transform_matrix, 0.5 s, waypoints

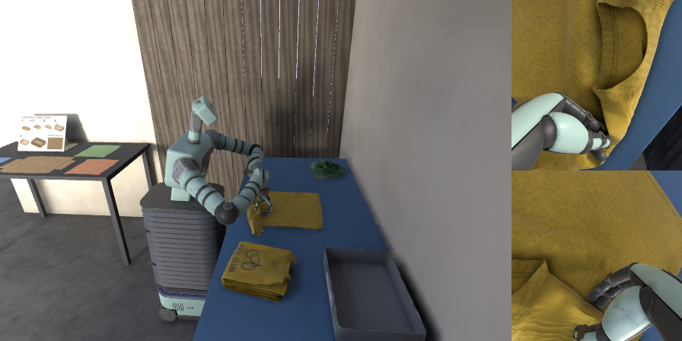R 434 -151 30, -50 -1 -87, 86 3 -50, 32, tips 12 17 104, 18 62 105, 3 62 105. L 331 56 22, -70 8 -71, -71 7 70, 0, tips 15 -39 104, 18 -46 107, 5 -27 99. Base. Camera 550 -1417 848, -10 90 -42, 100 10 -2
right matrix: -0.035 0.865 -0.501 0.434 0.999 0.033 -0.014 -0.151 0.004 -0.501 -0.866 0.030; gripper: 0.032; thumb: 0.012 0.017 0.104; index: 0.018 0.062 0.105; middle: 0.003 0.062 0.105
left matrix: -0.105 -0.709 -0.698 0.331 -0.994 0.071 0.077 0.056 -0.006 0.702 -0.712 0.022; gripper: 0.000; thumb: 0.015 -0.039 0.104; index: 0.018 -0.046 0.107; middle: 0.005 -0.027 0.099
base: 0.000 0.000 0.000

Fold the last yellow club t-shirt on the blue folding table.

right matrix: -0.034 0.864 -0.503 0.417 0.999 0.032 -0.013 -0.152 0.005 -0.503 -0.864 0.030; thumb: 0.013 0.017 0.104; index: 0.019 0.062 0.105
left matrix: -0.105 -0.709 -0.698 0.331 -0.994 0.070 0.078 0.056 -0.006 0.702 -0.712 0.022; thumb: 0.018 -0.074 0.082; index: 0.015 -0.017 0.091; middle: 0.005 -0.027 0.098
